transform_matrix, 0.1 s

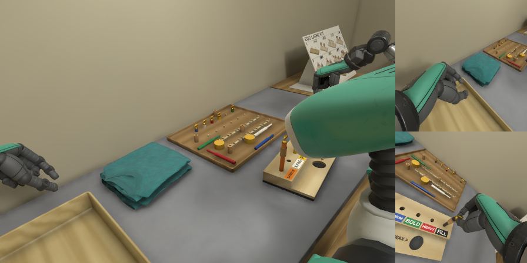R 443 -452 148, 8 3 -100, 100 5 8, 0, tips 14 40 123, 16 55 125, 6 45 63, -10 43 56, -22 41 51. L 613 345 191, -19 -54 -82, -94 35 -1, 11, tips 15 -28 125, 15 -65 125, 6 -44 74, -10 -40 66, -22 -39 60. Base. Camera 121 386 489, 66 -57 -48, -68 -73 -7
right matrix: -0.050 0.995 0.081 0.443 0.998 0.048 0.031 -0.452 0.027 0.082 -0.996 0.148; gripper: 0.000; thumb: 0.014 0.040 0.123; index: 0.016 0.055 0.125; middle: 0.006 0.045 0.063; ring: -0.010 0.043 0.056; little: -0.022 0.041 0.051
left matrix: -0.289 -0.938 -0.193 0.613 -0.766 0.347 -0.541 0.345 0.574 -0.008 -0.819 0.191; gripper: 0.011; thumb: 0.015 -0.028 0.125; index: 0.015 -0.065 0.125; middle: 0.006 -0.044 0.074; ring: -0.010 -0.040 0.066; little: -0.022 -0.039 0.060
base: 0.000 0.000 0.000

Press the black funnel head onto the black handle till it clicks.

right matrix: -0.051 0.997 0.062 0.444 0.998 0.049 0.032 -0.453 0.028 0.063 -0.998 0.138; thumb: 0.015 0.044 0.122; index: 0.017 0.048 0.123; middle: 0.006 0.044 0.066; ring: -0.010 0.042 0.058; little: -0.021 0.040 0.053
left matrix: -0.288 -0.938 -0.194 0.615 -0.767 0.347 -0.539 0.343 0.573 -0.006 -0.819 0.191; index: 0.015 -0.065 0.126; little: -0.021 -0.039 0.060
